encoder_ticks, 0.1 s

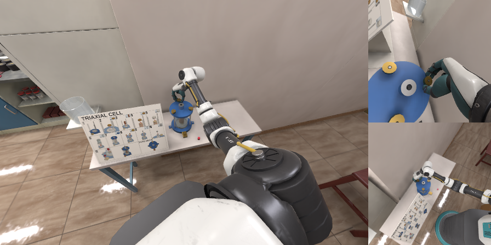R joints 39 27 76 42 -85 -30, 589 -388 191, -1 -2 -100, 90 44 -1, 25, tips 16 27 124, 24 67 126, 6 67 125, -10 40 66, -22 39 60. Torso joints 416. Base. Head -35 50. Camera 58 -50 714, 52 -37 -77, -58 -81 0
2497,2358,2910,2522,1086,1705,25,16,27,124,24,67,126,6,67,125,-10,40,66,-22,39,60,416,0,0,2048,1645,2614

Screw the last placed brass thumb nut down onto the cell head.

2530,2368,2856,2588,1060,1593,4,17,55,114,22,53,121,5,54,120,-10,40,63,-21,39,57,416,0,0,2048,1645,2614
